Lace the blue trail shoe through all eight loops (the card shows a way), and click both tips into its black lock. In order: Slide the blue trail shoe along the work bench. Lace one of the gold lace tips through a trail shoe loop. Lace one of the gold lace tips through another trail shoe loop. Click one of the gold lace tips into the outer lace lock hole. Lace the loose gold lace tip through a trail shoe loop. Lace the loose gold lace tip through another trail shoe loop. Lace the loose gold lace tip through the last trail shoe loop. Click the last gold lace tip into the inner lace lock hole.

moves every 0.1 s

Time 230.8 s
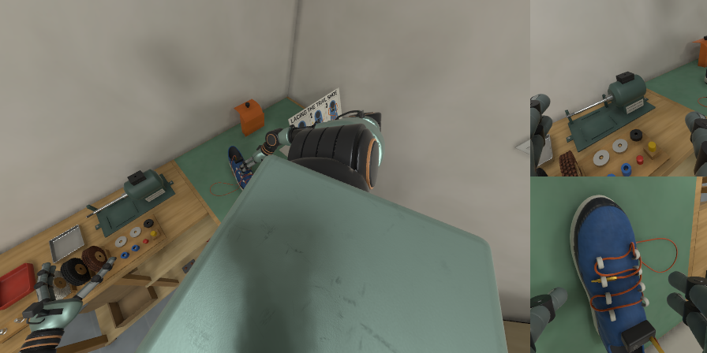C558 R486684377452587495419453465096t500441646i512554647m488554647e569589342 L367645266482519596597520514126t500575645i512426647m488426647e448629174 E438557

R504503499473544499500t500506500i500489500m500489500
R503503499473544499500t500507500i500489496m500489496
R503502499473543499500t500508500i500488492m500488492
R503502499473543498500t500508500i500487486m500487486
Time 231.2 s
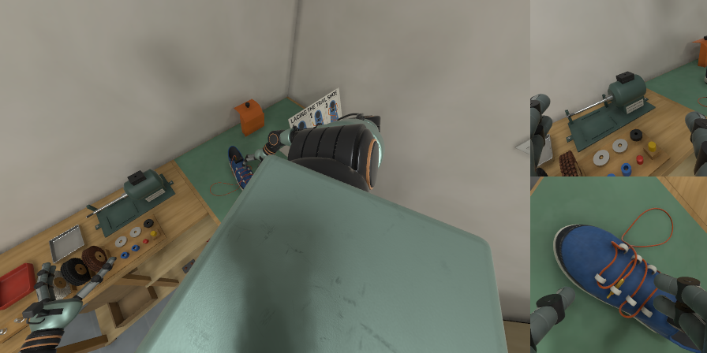C558 R487685377449586492418455536073t500449646i512539641m488539641e569591341 L367645266482519596597520514126t500575645i512426647m488426647e448629174 E438557

R503502499473542498500t500509497i500488487m500488487
R503502499473542498500t500509493i500490491m500490491
R502502499472542498500t500509490i500490496m500490496
R502502499472542497500t500511487i500489499m500489499
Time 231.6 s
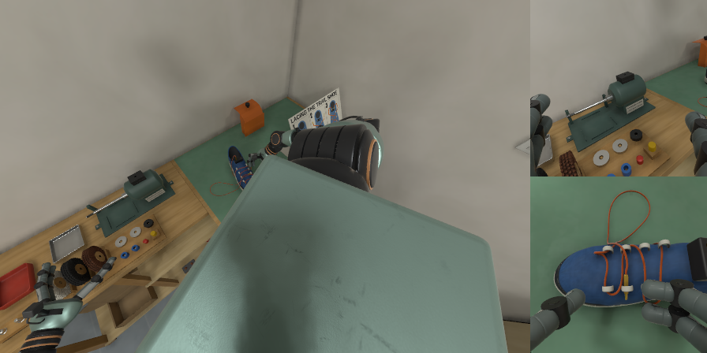C558 R488687377446584490457483589047t500461638i512526630m488526630e569592340 L367645266482519596597520514126t500575645i512426647m488426647e448629174 E438557

R502502499472542497500t500511490i500488500m500488500
R503502500471542497500t500509493i500489500m500489500
R503502500471542498500t500507497i500495500m500495500
R502501500470541498500t500505500i500496500m500496500
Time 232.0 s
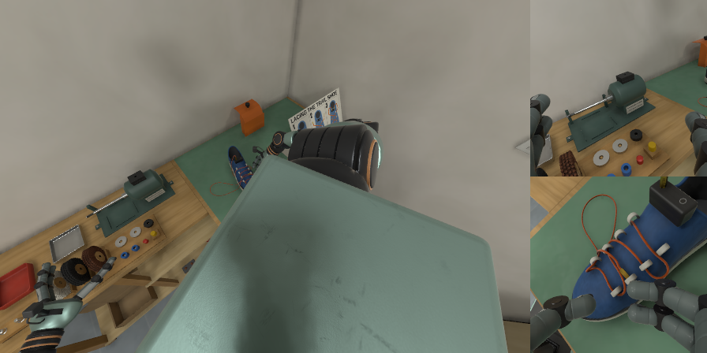C558 R489688377443581489515524596025t500473629i512515631m488515630e569594339 L367645266482519596597520514126t500575645i512426647m488426647e448629174 E438557

R502501499470541497500t500506500
R501501500470540497500t500512500
R502501500469541497500t500504499i500498499m500498499
R502501500468541497500t500506498i500495498m500495498
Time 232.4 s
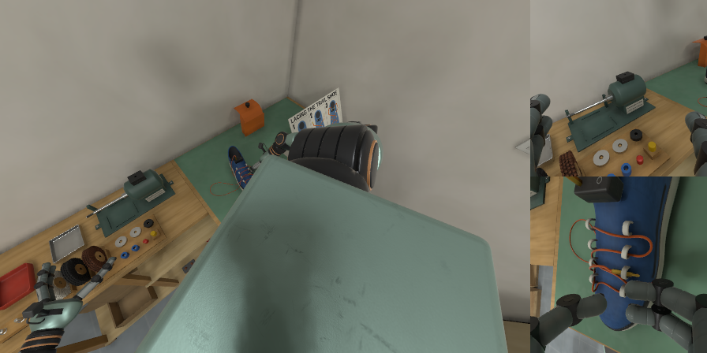C558 R489689378439578488561557555015t500481629i512513630m488513630e568595338 L367645266482519596597520514126t500575645i512426647m488426647e448629174 E438557

R502501500468540497500t500504500i500499500m500499500
R502501500468539497500i500501501m500501501
R502500501468539497500t500502500i500499500m500499500
R502500501468539497500t500502501i500501501m500501501
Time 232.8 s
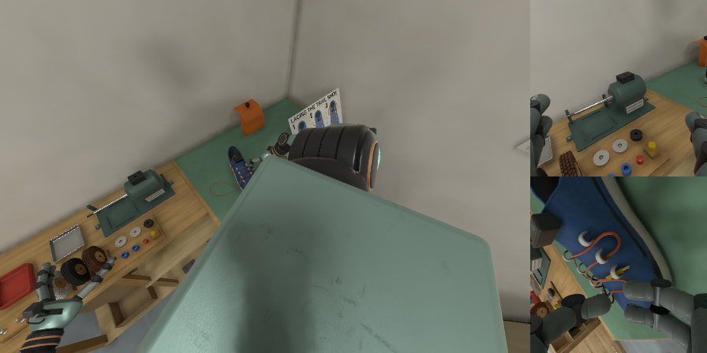C558 R490689379435575488576564486010t500485629i512512630m488512630e568597337 L367645266482519596597520514126t500575645i512426647m488426647e448629174 E438557

R501500501467538497500
R501501501469535498500
R501500500479523499500i500501500m500501500
R501499499492509500500
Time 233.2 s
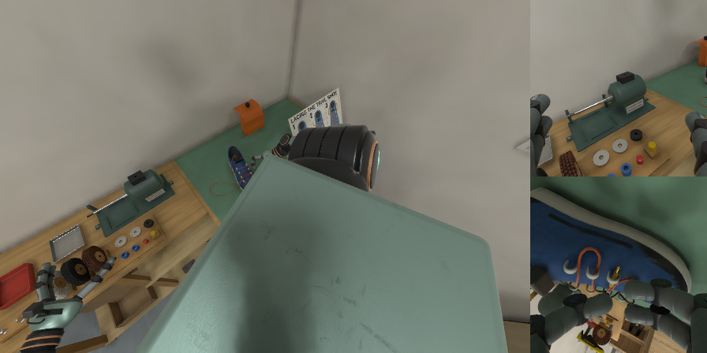C558 R490690379432572488561548437009t500486630i512513631m488512631e567598336 L367645266482519596597520514126t500575645i512426647m488426647e448629174 E438557

hold
hold
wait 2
R497510505501500499500
R493521509
